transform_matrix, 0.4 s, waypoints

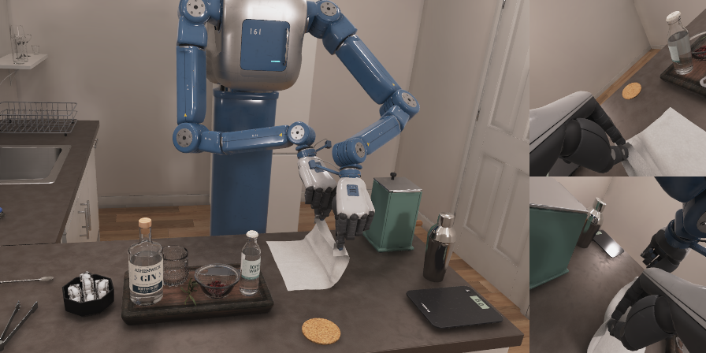R 579 134 127, 0 0 -100, 97 25 0, 0, tips 22 58 175, 23 79 176, 9 64 89, -14 61 80, -31 59 72. L 774 132 125, 0 0 -100, -98 18 0, 0, tips 21 -54 177, 23 -74 179, 9 -64 89, -15 -61 80, -31 -59 72. Camera 1937 -422 797, -91 24 -35, 23 97 7
right matrix: -0.254 0.967 0.001 0.579 0.967 0.254 0.003 0.134 0.003 0.002 -1.000 0.127; gripper: 0.000; thumb: 0.022 0.058 0.175; index: 0.023 0.079 0.176; middle: 0.009 0.064 0.089; ring: -0.014 0.061 0.080; little: -0.031 0.059 0.072
left matrix: -0.175 -0.985 -0.002 0.774 -0.985 0.175 -0.003 0.132 0.003 0.002 -1.000 0.125; gripper: 0.000; thumb: 0.021 -0.054 0.177; index: 0.023 -0.074 0.179; middle: 0.009 -0.064 0.089; ring: -0.015 -0.061 0.080; little: -0.031 -0.059 0.072

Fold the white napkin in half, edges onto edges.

right matrix: -0.254 0.967 0.001 0.578 0.967 0.254 0.003 0.133 0.003 0.002 -1.000 0.127; gripper: 0.001; thumb: 0.022 0.060 0.174; index: 0.023 0.078 0.176; middle: 0.010 0.063 0.089; ring: -0.014 0.062 0.079; little: -0.030 0.059 0.073
left matrix: -0.175 -0.985 -0.002 0.774 -0.985 0.175 -0.002 0.132 0.002 0.002 -1.000 0.125; thumb: 0.022 -0.064 0.174; index: 0.025 -0.064 0.175; middle: 0.009 -0.063 0.089; ring: -0.015 -0.060 0.080; little: -0.030 -0.059 0.073
